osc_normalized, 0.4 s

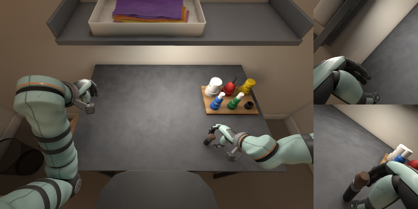R 313 -231 54, -3 27 -96, 100 10 0, 41, tips 13 13 105, 18 66 105, 3 66 105. L 396 213 220, 7 0 -100, -100 1 -7, 29, tips 13 -19 104, 18 -60 105, 3 -60 105. Base. Head 0 52. Camera 125 -1 625, 53 0 -85, 0 -100 0

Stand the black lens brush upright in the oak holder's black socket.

[-0.011, 0.079, -0.021, 0.000, 0.000, 0.000, 0.00, 0.001, 0.007, -0.001, 0.000, 0.005, 0.000, 0.000, -0.008, 0.000, 0.001, 0.002, -0.001, 0.000, 0.000, 0.000, 0.29, 0.000, 0.000, 0.000, 0.000, 0.000, 0.000, 0.000, 0.000, 0.000, 0.000, 0.000, 0.000, 0.000, 0.000]
